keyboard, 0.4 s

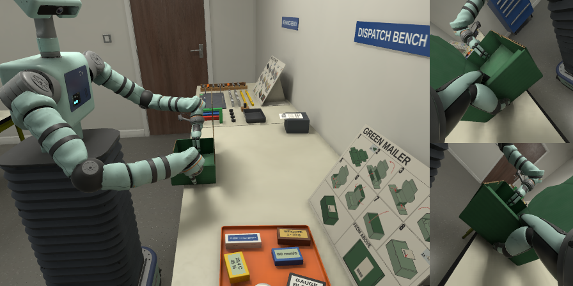R -103 569 934, 1 98 21, 6 -21 98, 5, tips 11 32 103, 17 48 105, 4 50 104. L -110 561 1187, 0 100 0, -9 0 100, 4, tips 13 -33 103, 18 -48 104, 3 -51 103. Base. Camera 585, -2 41 91, 100 5 0

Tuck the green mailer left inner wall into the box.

R> a1 x5 L> f5 w2 k11 l1 x4 thumb -2 10 5 index 0 -3 3 middle 0 -1 1
